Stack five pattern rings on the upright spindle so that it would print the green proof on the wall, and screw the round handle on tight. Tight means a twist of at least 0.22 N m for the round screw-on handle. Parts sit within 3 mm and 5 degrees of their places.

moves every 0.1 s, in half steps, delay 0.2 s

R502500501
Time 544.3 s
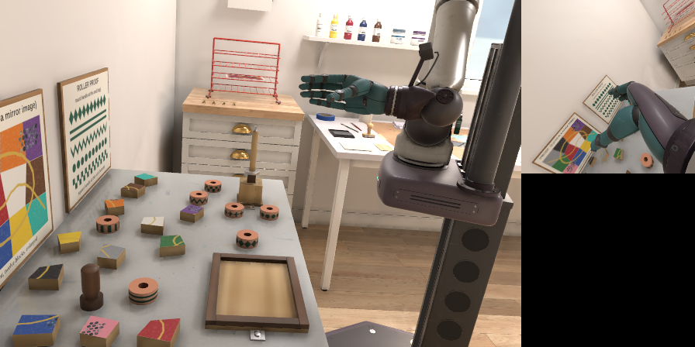C519 R528527466406509468467489594096t515488623i521606624m504606625r487607622l472604602e605462511

hold
Ri501500500r500489501l500498501
Ri502500500m501500500r500458494l502476507
R500498503m502500500r502436467l506446496
Rm502500500r503448447l507438468
Ri501500500r502476454l504461454
Rr501496475l501488464
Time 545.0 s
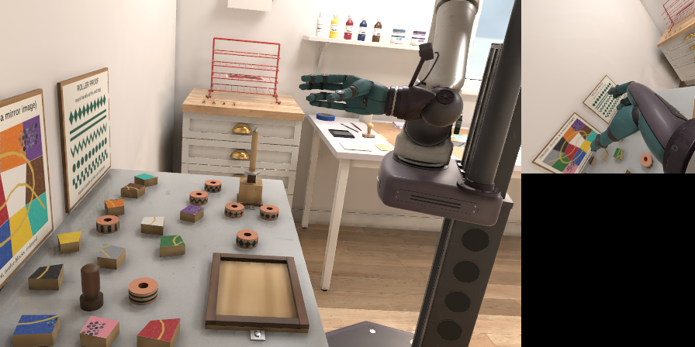C519 R528527466406510468467489594096t515488623i523605624m505606625r488565615l474579609e605462510

Rr500500493l500500483
hold
R502494501r500500498l501500497
R502480501e500482500
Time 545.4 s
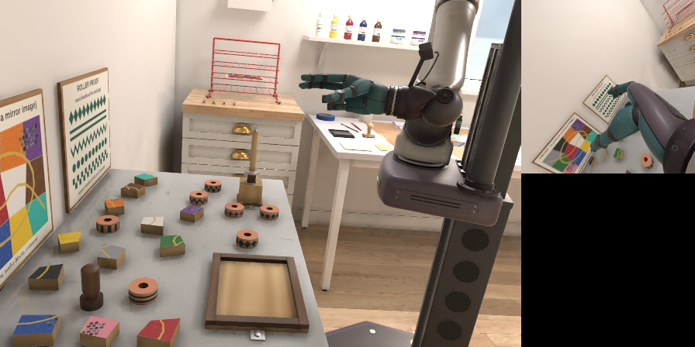C519 R528527466406510468467489594096t515488623i524605624m506606625r490540569l478539564e605462511

R502462501e500464500
R502444501e502448504
R500434503e504444508
R500436503e503444505
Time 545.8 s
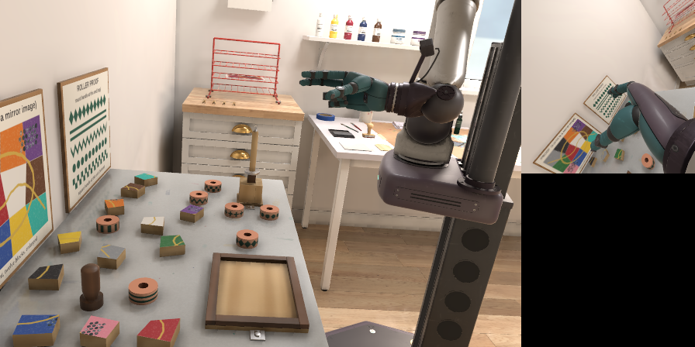C519 R528524466406510468467489594096t515488623i524605624m506606625r490540566l479539560e605460511

R500440503e502444501
R502448501e497444495
R502462501e493450486
hold
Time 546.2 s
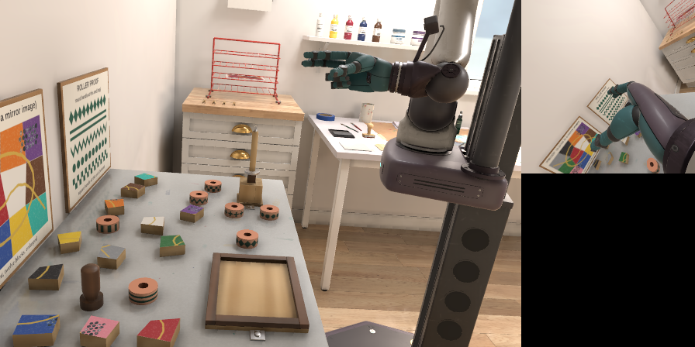C519 R528515466406510468467489594096t515488623i524605624m506606625r490540566l479539560e606451512

hold
hold
hold
hold
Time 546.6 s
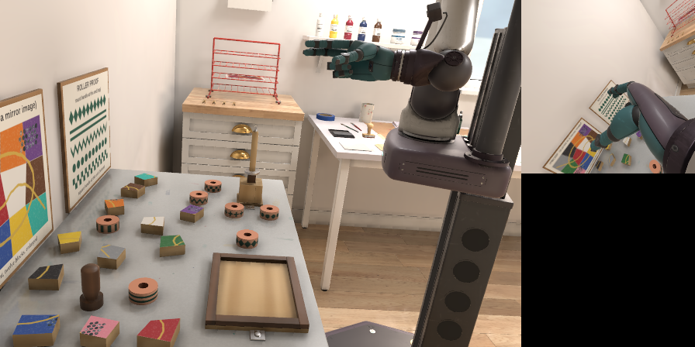C519 R528510466406510468467489594096t515488623i524605624m506606625r490540566l479539560e605445510

B499504500
B498513500
B497523500
B497533500
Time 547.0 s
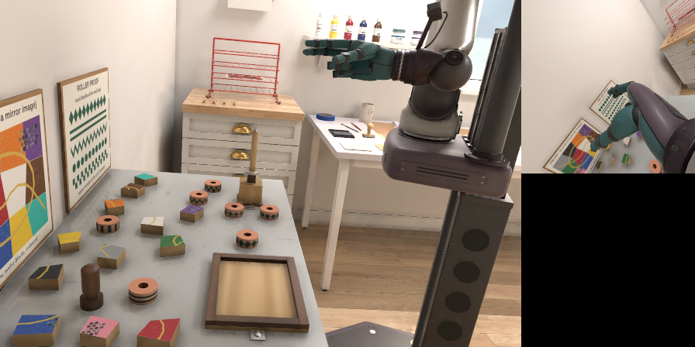C519 R528510466406509468467489594096t515488623i524605624m506606625r490540566l479539560e605445510

B496542500
B494549500
B493554499
B493559499
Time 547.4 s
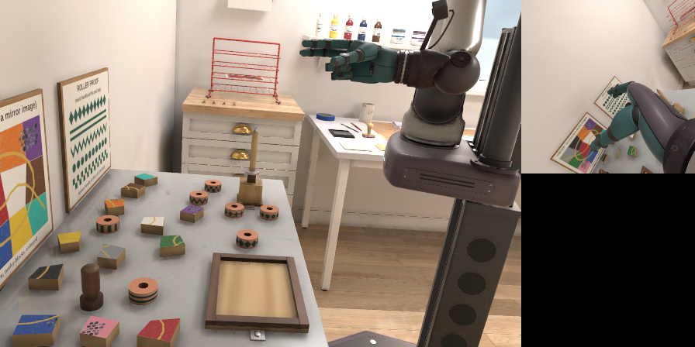C519 R524510450406510468467489594096t515488623i524605624m506606625r490540566l479539560e602445497

B493563500
B492565500
B492565500
B492564499
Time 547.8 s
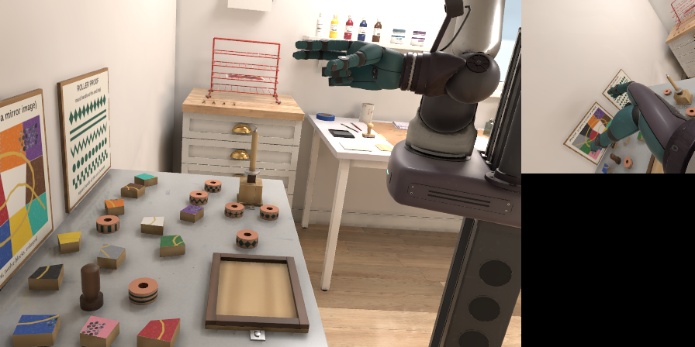C519 R519510424406510468467489594096t515488623i524605624m506606625r490540566l479539560e597445472

B493561499
B494556500
B494551500
B495544500
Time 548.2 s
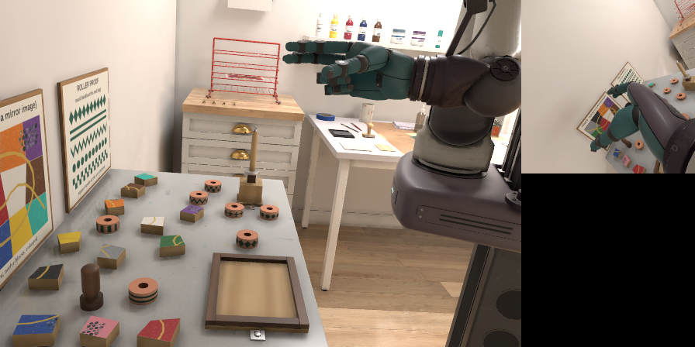C519 R514510400406510468467489594096t515488623i524605624m506606625r490540566l479539560e591445444

B496536500
B497526500
B498517500
hold
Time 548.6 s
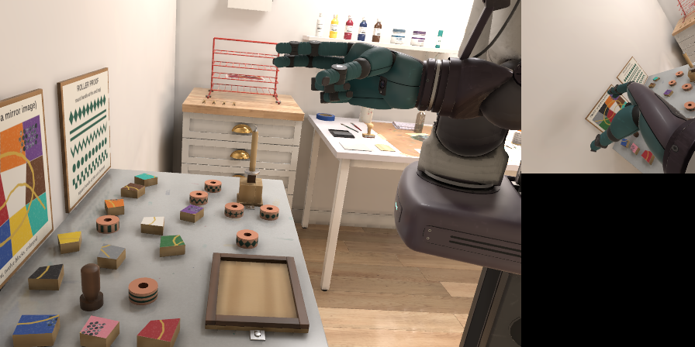C519 R509510381406510468467489594096t515488623i524605624m506606625r490540566l479539560e587445425

hold
hold
hold
hold
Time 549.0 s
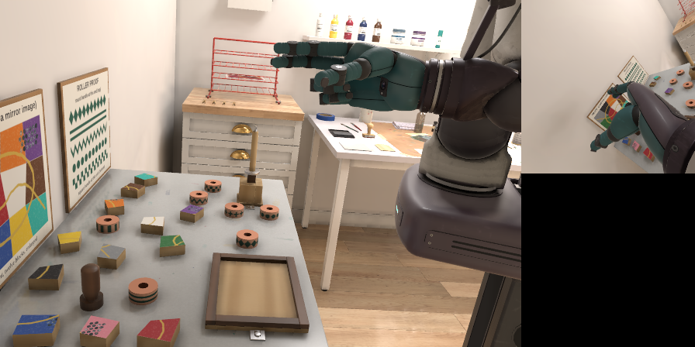C519 R509510377406509468467489594096t515488623i524605624m506606625r490540566l479539560e586445421

hold
hold
hold
R494508516498502499500t500510501i500486501m500489500
R485516527498504499500t500512501i500485501m500488500
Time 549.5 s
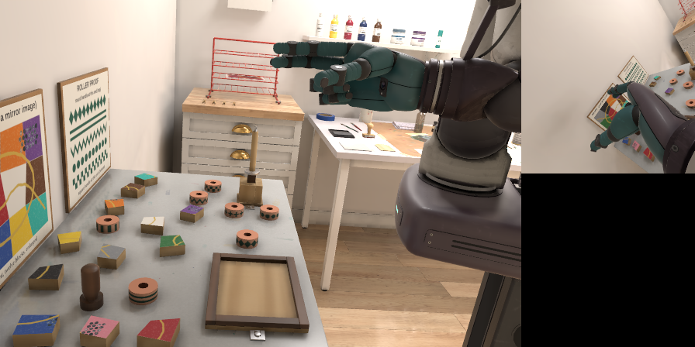C519 R508510377406510468467489594096t515488623i524605624m506606625r490540566l479539560e586445421

R464524527498508496500t500513501i500487500m500488500
R440528518497510495500t500512500i500496500m500488500
R412528496494514492500t500506500i500495500m500495500
R391526481493518489500t500505500m500495500
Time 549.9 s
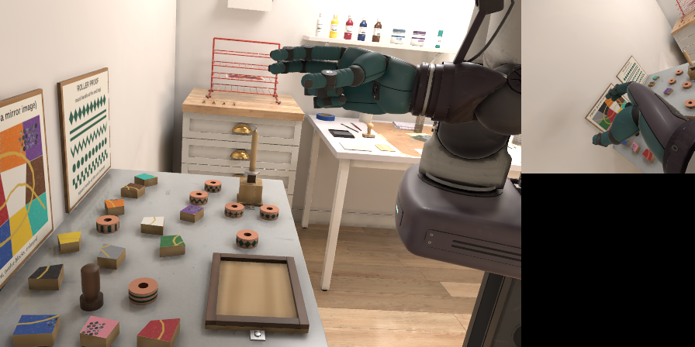C519 R507511379405510469468489594081t515498624i524592626m506596625r490540566l479539560e585445420

R378526480493520489500t500505500i500498500l500500499
R375528493492522488500t501518499i500493500m500491499r500501498l500500498
R383536524492524488500t500506500i500496500m500497500r500500499l500500499
R395542556490526487500t500497500i500499500m500499500r500500501
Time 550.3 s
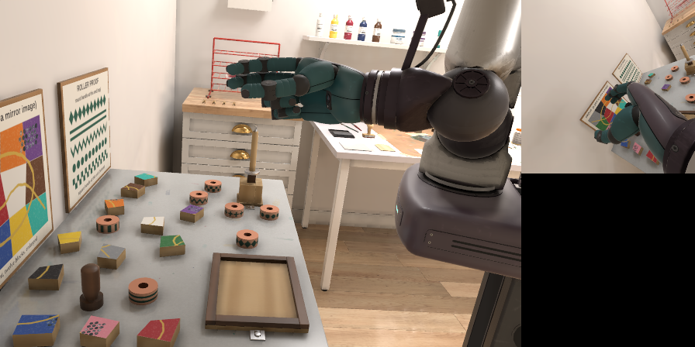C519 R493516378404514477476493597066t515506624i524586625m506588625r490540566l479539560e578448410

R415546588490528484500i500503500r500500501l500500501
R434548609490530484500
R452550622489532482500
R465550628489532482500e469508505
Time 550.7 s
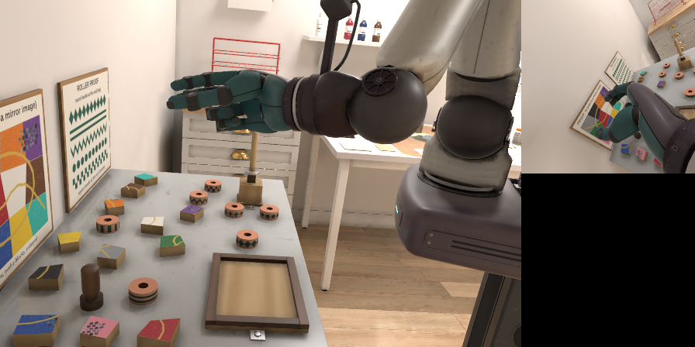C519 R473523384403520491491500600059t515510624i524584626m506584625r490540566l478539559e568452404

R475550631489532482500
R483548632489534482500
R488548634487534481500
R491546634488536480500
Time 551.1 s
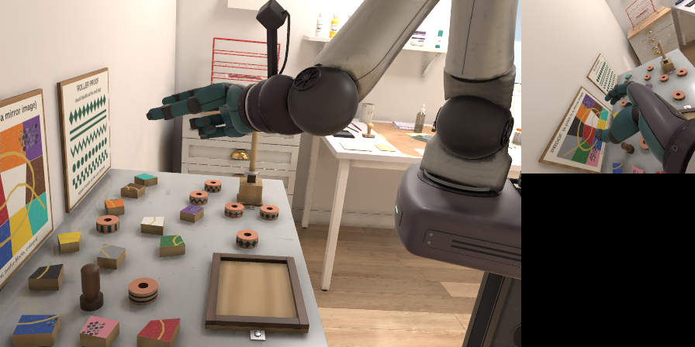C519 R465532404405529506508506600061t515508624i524585625m506585625r490540566l478539560e563453405

R496546635488536480500
R497548634488536480500
R501548635487536481500
R501548635487536481500
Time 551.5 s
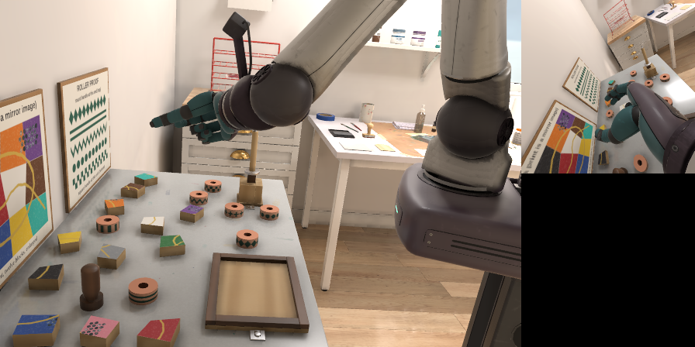C519 R464540426411540522528510596061t515508624i524585625m506585625r490540566l478539560e558454408

R506548636487536481500
R506548636487536481500e448522527
R508548636487536481500
R508548636487536481500
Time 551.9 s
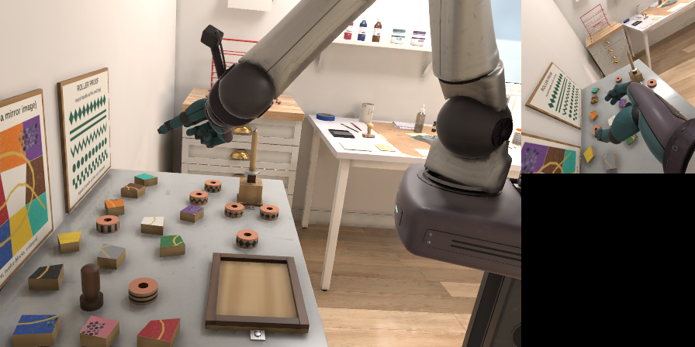C519 R463548448422551536547512587061t515508624i524585625m506585625r490540566l478539560e550456412

R510548634489534482500
R511548635489534482500
R513550637489534482500
R514552635489532482500
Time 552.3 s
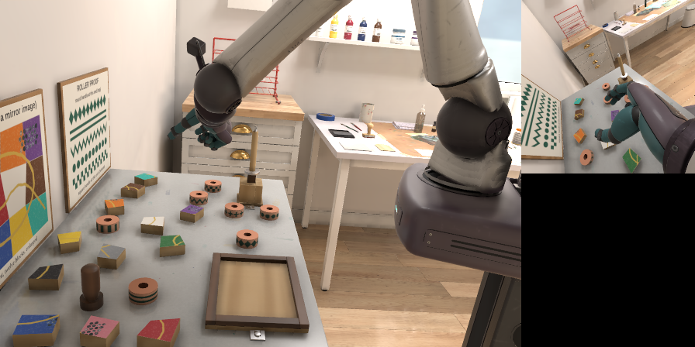C519 R465557470435561546565512575061t515508624i524585625m506585625r490540566l478539560e541461418

R516554636489532482500
R515554634490530484500e439556569
R517556635490528484500e442562572
R518558633492528485500
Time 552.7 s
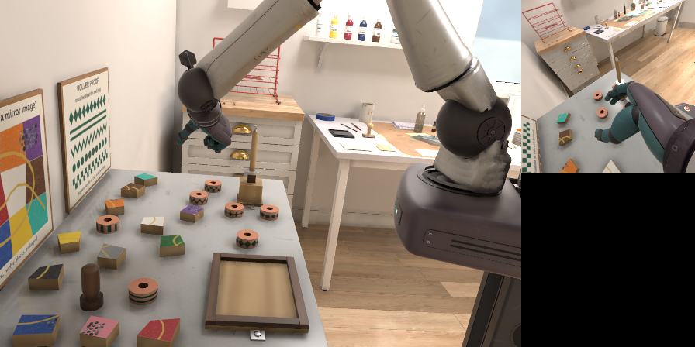C519 R467565491451570552578509562061t515508624i524585625m506585625r490540566l478539560e531467427

R519560632490526487500
R521564630492524488500
R522568623493522489500
R521570612492518491500
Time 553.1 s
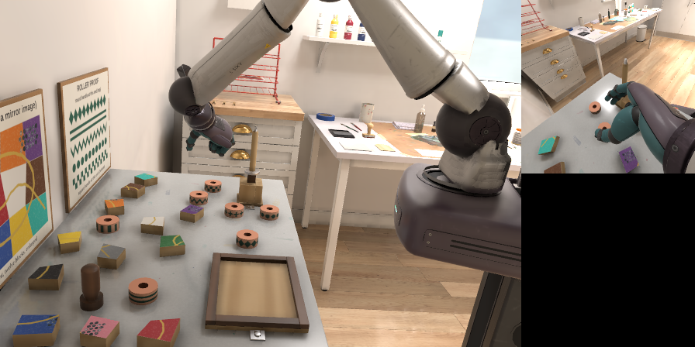C519 R469575512466576555588504548061t515508624i524585625m506585625r490540566l478539560e522478439

R517568588495514493500
R512560563497510495500
R509546536e482550524
R506530518
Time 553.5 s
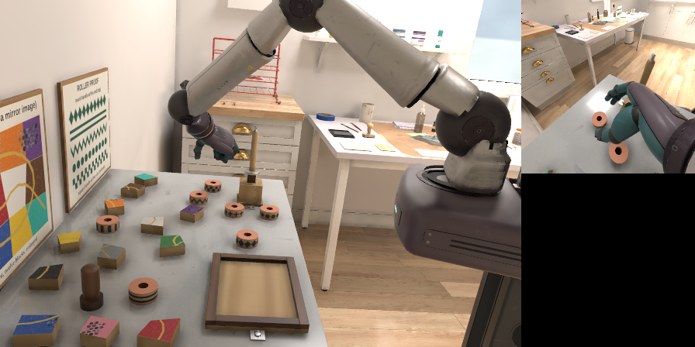C519 R472586531477580555592501538061t515508624i524585625m506585625r490540566l478539560e517490453

R502516507
hold
hold
hold
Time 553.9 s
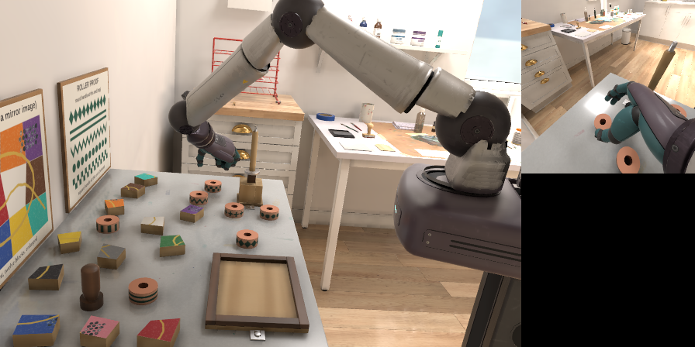C519 R473592535479581556593500536061t515508624i524585625m506585625r490540566l478539560e515496456

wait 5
R504498501
hold
hold
hold
R501512508t500502500
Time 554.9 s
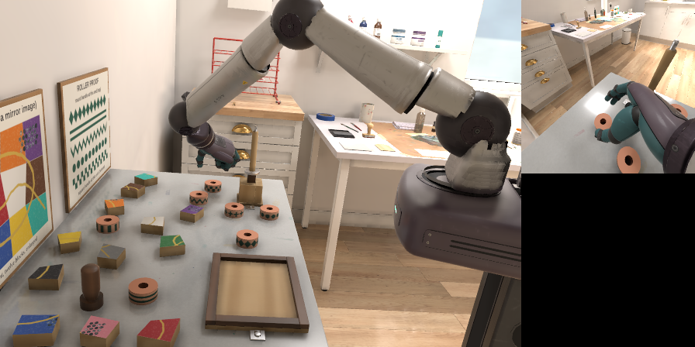C519 R473593535479580556593500536061t515508624i524585625m506585625r490540566l478539560e514496456

R497530516t500506500i500498500m500497500r500500499l501500499
R496558517t500503500i500497500r500500501l501500500
R497578513t500505500r500500499l501500499
R499578507t500501500i500497500m500498500r500500501l500500501
R503566503t500505500m500497500r500500499l500499500
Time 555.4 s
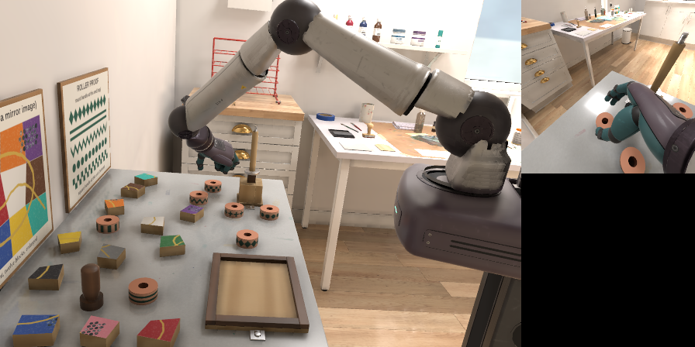C519 R473596537479580556593500536056t515512624i524584625m506583625r490540566l479539559e513500458

R503540500t500499500i500499500m501500500r500500501l500500501
R503520500t500499500i500499500m500499500
hold
Rt500504500i500495500m500495500
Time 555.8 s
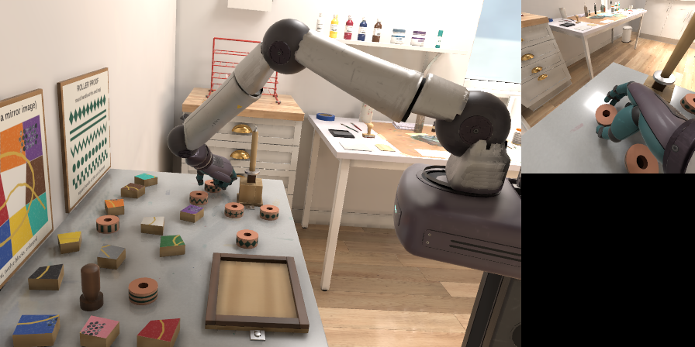C519 R473608538479580556593499536050t515515624i524581625m506580625r490540566l479539559e511508460

Rm500495500
Rt500505500i500495500m500498500
Rt500504500i500495500m500502500
Rt500502500i500498500m500498500r500500499
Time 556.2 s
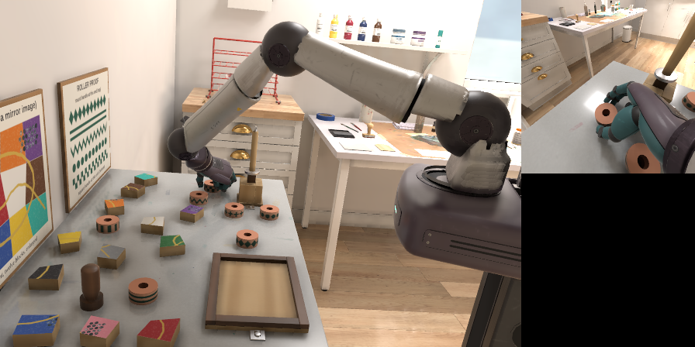C519 R473609538479580556593500536046t515516624i524577626m506577625r490540567l479539560e511509460

Rt500509499i500496499m500494499r500500498l500500498
Rt501515497i499493498m500491498r500500497
Rt501517497i499492499m500492498r500500497l501500497
R503496500t501518497i499491499m500491498r500500497
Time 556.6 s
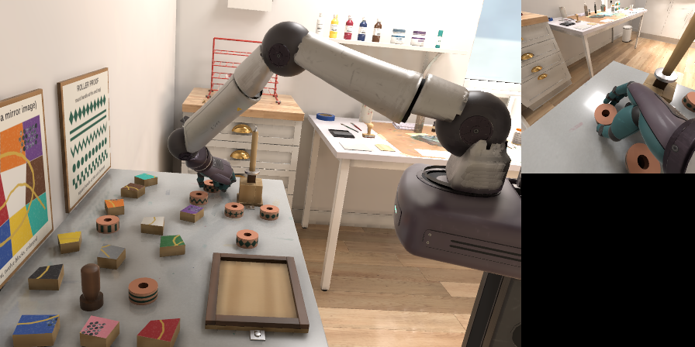C519 R473609538479580556593500536042t515518625i524575625m506576625r490540565l479539559e511509460

R503482500r500500497l501501497
R503466500i499490498m500491498r500500497e504478493
R503450500500498500500i499491498r500500497l500500498e508464488
R503438500500496500500t501517496r500500497l500500498
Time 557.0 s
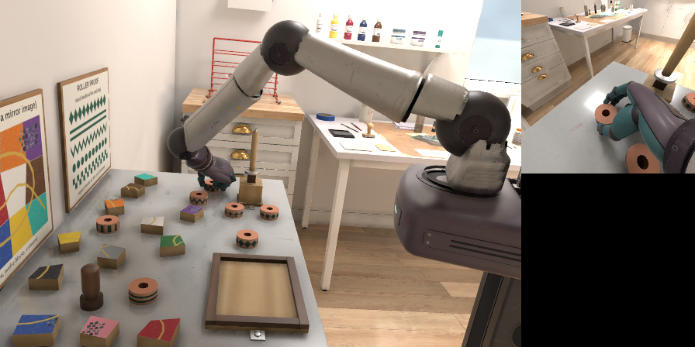C519 R473607538479580556593500536040t515520624i524574625m506575625r490540562l479540556e511508460

R504422498500492500500
R505406497500488500500r500501497l500501498
R510386495500482500500
R512370495500478500500e550392472
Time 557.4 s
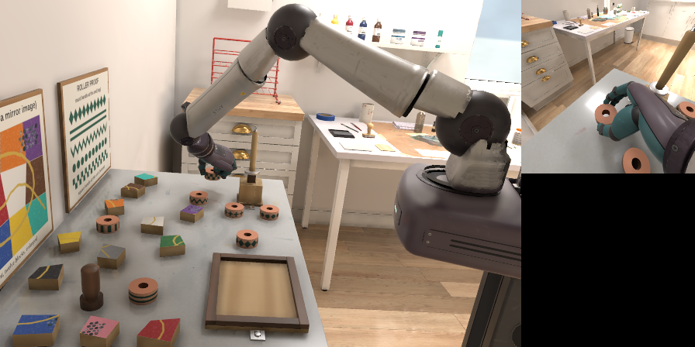C519 R473597538477580555592500539039t515520624i523573625m507575625r490540559l479540553e513501458

R518362494500474500500r499501499l500501498e561386468
R521358494500472500500e571388469
R523360491500470500500e581390469
R527360489500468500500r500502499e591394470
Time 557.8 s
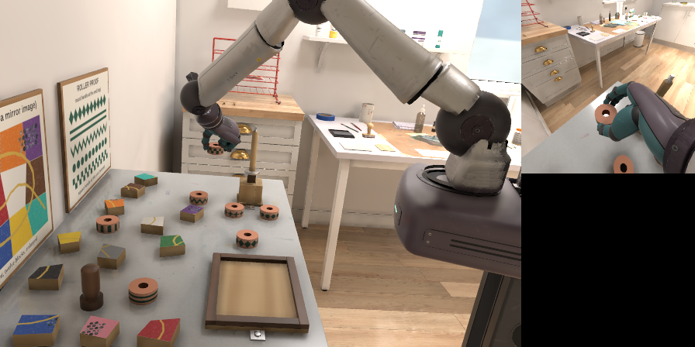C519 R474577537471580552587500550039t515520624i523573625m507575625r490541557l478541552e520485454

R534360484500466500500e600398469
R540362481500466500500
R549372476500468500500
R557388470500470500500
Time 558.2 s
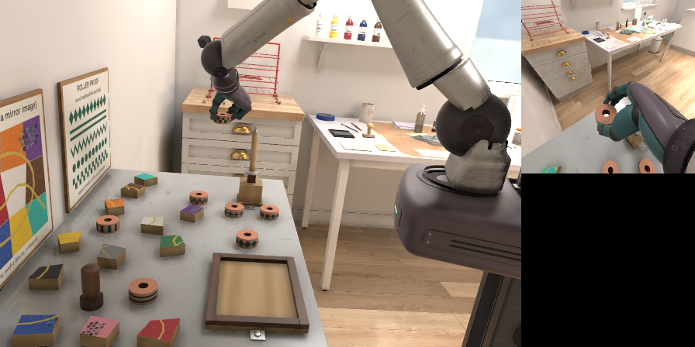C519 R478555535462581545577500564039t515520624i523573625m507575625r490543556l478542551e534467449

R567420465500474500500
R575454461500476500500
R582500456500476500500
R586538455500478500500
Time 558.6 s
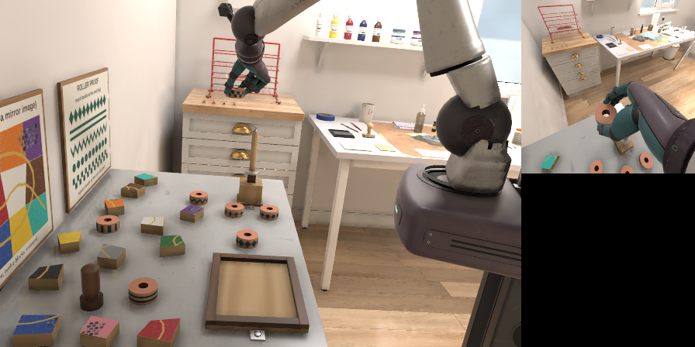C519 R486539530455581539565500576039t515520624i523573625m507575625r490543556l478542551e553454444

R584568453500478500500
R580582455500480500500
R568574460497484500500
R557556467497490500500
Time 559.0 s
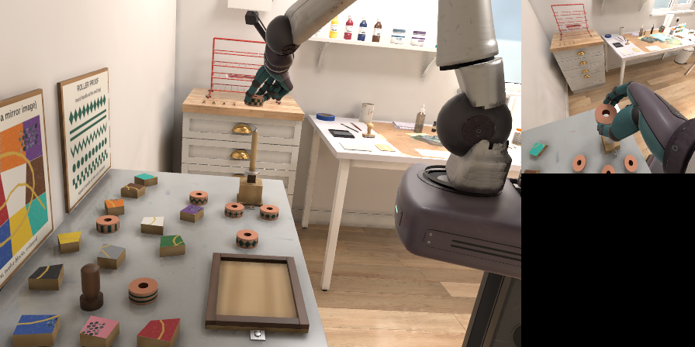C519 R499544523451580533555499583039t515520624i523573625m507575625r490543556l478542551e564449440

R542532478
R529514485
hold
R510500495
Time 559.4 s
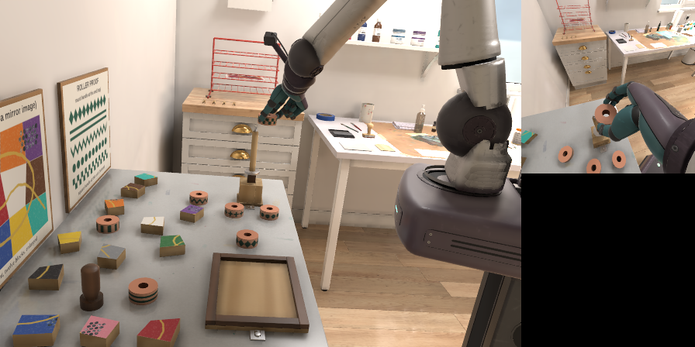C519 R507553518449581530550500586039t515520624i523573625m507575625r490543556l478542551e566448439

hold
hold
R503498500
hold
hold
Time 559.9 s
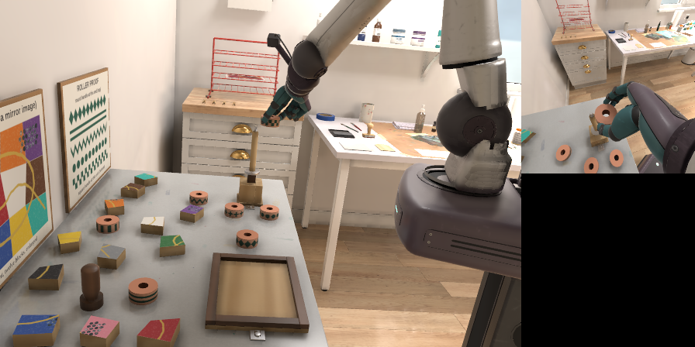C519 R509553517449581530550500586039t515520624i523573625m507575625r490543556l478542551e567448438

R489498509
R477500517
R462502526
R456504531
R461510527
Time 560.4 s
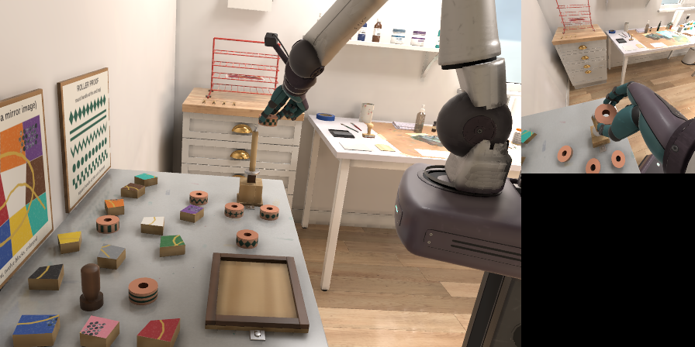C519 R507553518449581530550500586039t515520624i523573625m507575625r490543556l478542551e566448439

R473518519
R487524510
R496526505e466514500
R502528501e469512500
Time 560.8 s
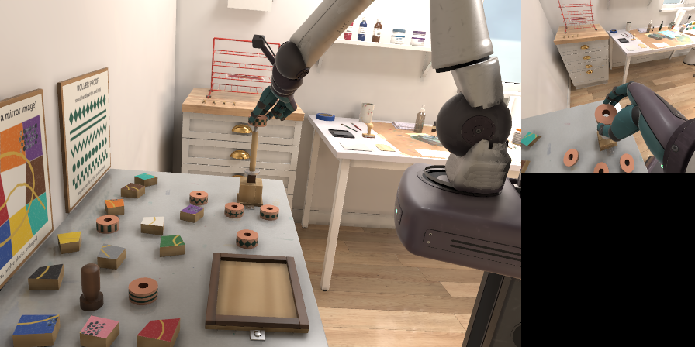C519 R501555523449581529550500586039t515520624i523573625m507575625r490543556l478542551e560450441

R503526500
R503518500
hold
Rt502517497
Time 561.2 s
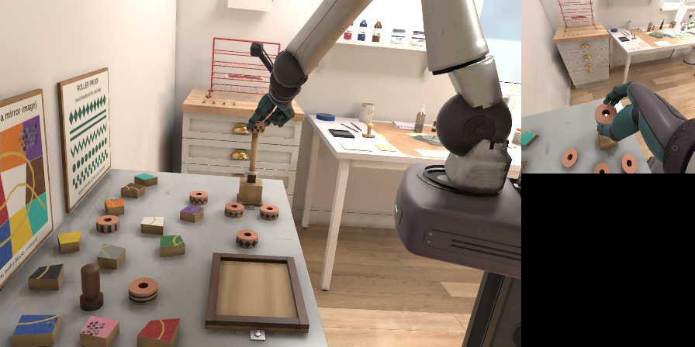C519 R500559523449581530550500586039t515520624i523573625m507575625r490543556l478542551e555452442

R503502500
hold
hold
R502516501
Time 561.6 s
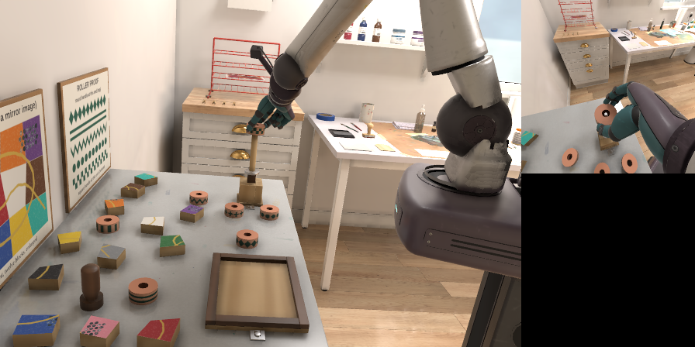C519 R500560523449581530550500586040t516519624i523574625m507575625r490543556l478542551e554453442

R502536501
R503564500
R503586500
R503598500
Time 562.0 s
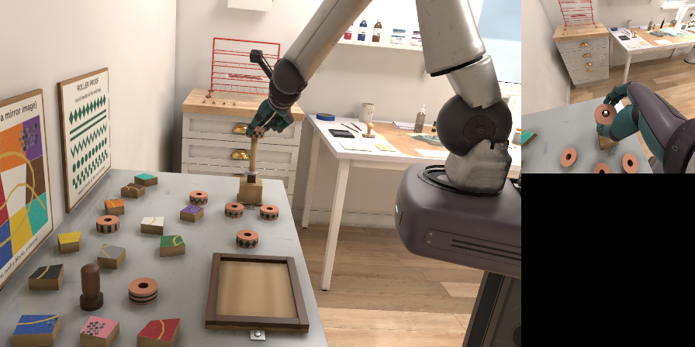C519 R500564523449581529550500586041t516518624i523574625m507575625r490543556l478542551e551454442

R503600500
R503586500
R503568500t501514497i500494499m499494498
R503542500t500505500i500498500m500498500
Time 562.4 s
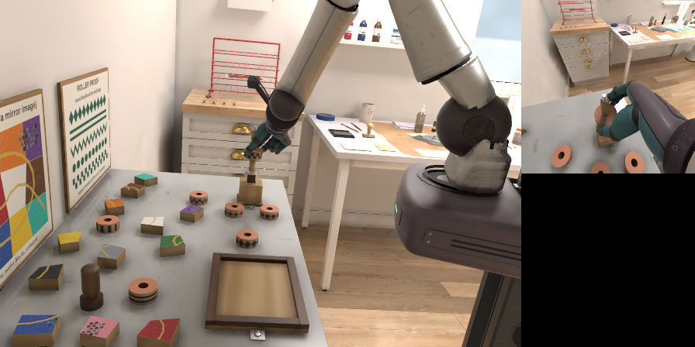C519 R500579523449581530550500586041t516518625i523574625m507575625r490543556l478542551e540462445

R503522500t500499500i500501500m500501500
Rt500497500i500503500m501503500
Rt500495500i500505500m500505500
Ri500505500m500505500r500498504l500499504
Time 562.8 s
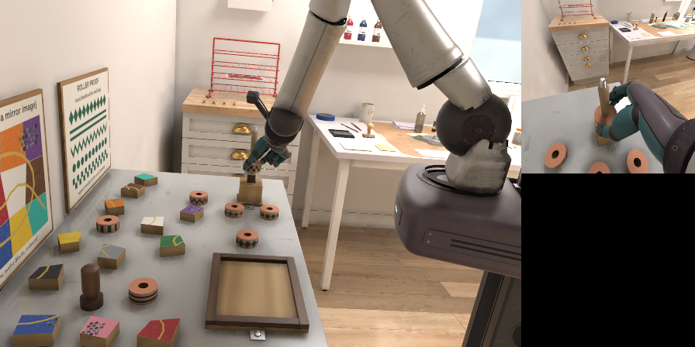C519 R500586523449581530550500586044t515516625i524575625m506576625r490543556l478542551e534467449

Rt500498500m500503500r500499503l500499503
R503500500m500501500r500498507l501498506
Rr500500504l500499503
Rr500500504
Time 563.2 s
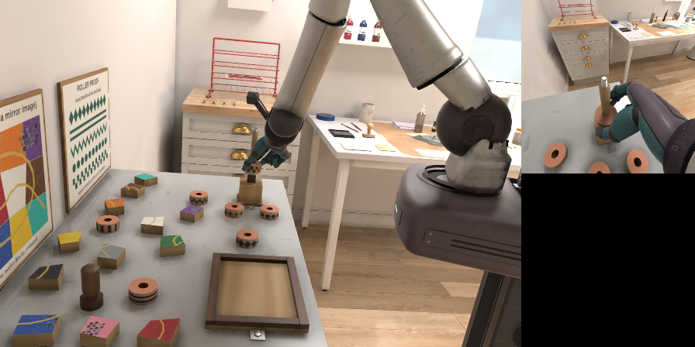C519 R500586523449581530550500586053t515513625i524580625m507581625r490542559l478541554e534467449

R504498498t500495500i500505500m500504500r500500502l500500502
R511490491r500500502
R520480480m500504500
R535478459500502500500r500500502l501500502
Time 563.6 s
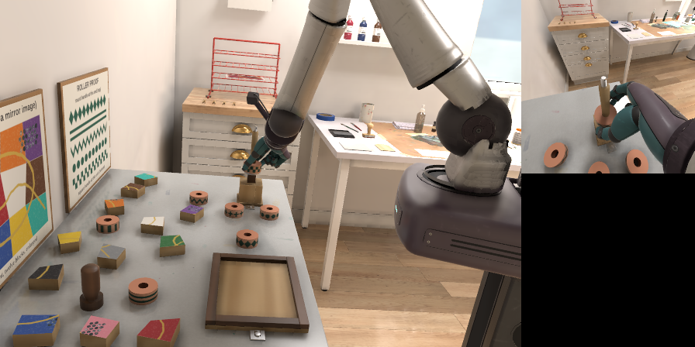C519 R500586523449581530550500586056t515511625i524583625m507583625r490541564l478540557e534467449

R547482438498506499500r500499501
R553498416498518496500r500499501
R551516402495528493500
R545538404495534490500
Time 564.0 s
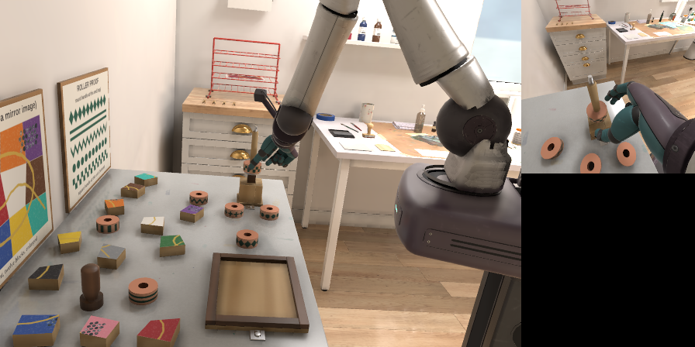C519 R506583516450581530552500585062t515508625i524585625m507585625r490541566l479539559e537464446

R537554416494532492500
R526560438495526493500
R518556460
R510542479
